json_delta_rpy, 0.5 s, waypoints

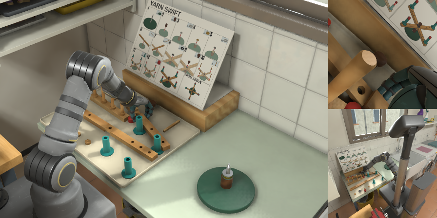R 537 190 27, 1 0 -100, 98 -18 1, 40, tips 13 13 105, 18 65 105, 3 66 106. Base. Camera -265 -717 991, 57 56 -61, 70 -72 0

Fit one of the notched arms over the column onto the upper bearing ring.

{"arm": {"position": {"x": -0.4, "y": 1.2, "z": -0.5}, "grip": 0.36, "thumb": {"thumb_x": 0.0, "thumb_y": 5.0, "thumb_z": 0.0}, "index": {"index_x": 0.0, "index_y": -6.4, "index_z": 0.0}, "middle": {"middle_x": 0.0, "middle_y": -7.2, "middle_z": 0.0}}, "base": {"forward": 0.0, "left": -0.1, "turn_left": 0.0}}
